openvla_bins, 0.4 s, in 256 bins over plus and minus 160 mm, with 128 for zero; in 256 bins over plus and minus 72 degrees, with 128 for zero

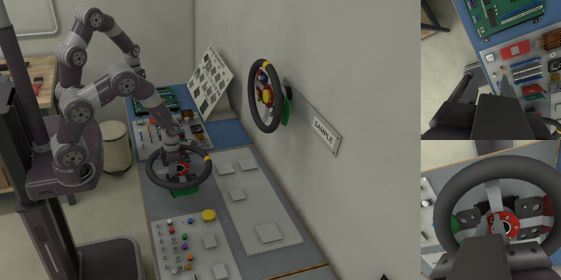R -155 124 1448, -2 79 61, -25 -59 76, 15. L -367 -239 1753, -1 79 61, 97 16 -18, 46. Base. Camera 1951, 2 -79 -61

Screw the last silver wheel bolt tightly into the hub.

128 127 128 127 181 169 1 128 128 128 128 128 128 125 128 128 128
